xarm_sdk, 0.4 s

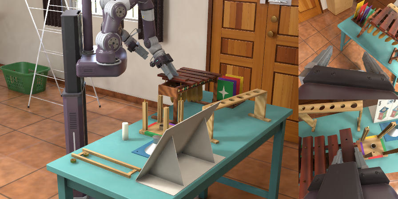R 399 -154 252, 51 -45 -73, -64 -77 2, 39. L 266 298 259, 75 -9 -65, -9 -100 4, 94. Base. Camera 181 -2515 926, 4 95 -32, 100 -4 0
right.set_servo_cartesian([399.4, -154.0, 251.9, 178.1, -43.2, -38.7])
right.set_gripper_position(354)
left.set_servo_cartesian([266.4, 297.7, 258.9, 176.8, -49.2, -2.9])
left.set_gripper_position(850)
base.move(0.0, 0.0, 0.0)

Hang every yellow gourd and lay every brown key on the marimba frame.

right.set_servo_cartesian([400.9, -150.5, 248.4, 178.9, -43.0, -38.3])
right.set_gripper_position(273)
left.set_servo_cartesian([266.3, 297.4, 259.0, 176.8, -49.2, -3.0])
base.move(-0.1, 0.1, 0.0)
